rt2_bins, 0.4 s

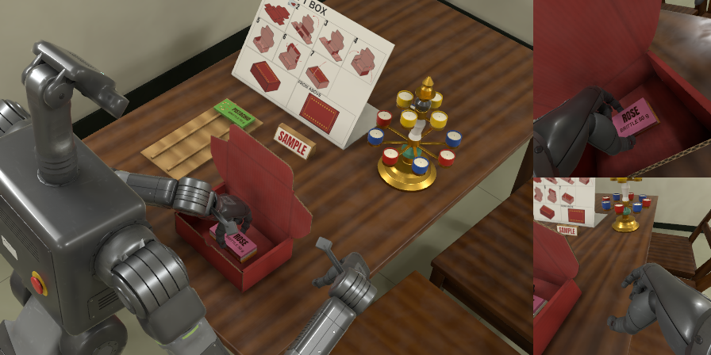R 463 -235 72, -7 59 -81, 100 5 -4, 38, tips 16 10 124, 15 84 125, 7 44 74, -10 41 66, -22 39 60. L 395 0 32, 0 0 -100, -100 -2 0, 30, tips 15 -15 124, 15 -76 125, 6 -45 63, -10 -42 56, -22 -42 51. Base. Camera -399 -896 1468, 49 49 -72, 74 -67 5

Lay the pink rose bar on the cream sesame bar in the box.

0 128 128 128 128 128 128 152 128 128 128 128 128 128 128 128 128 128 128 128 128 128 128 128 128 128 128 128 128 162 128 136 129 128 120 129 128 128 128 128 128 128 128 128 128 128 128 128
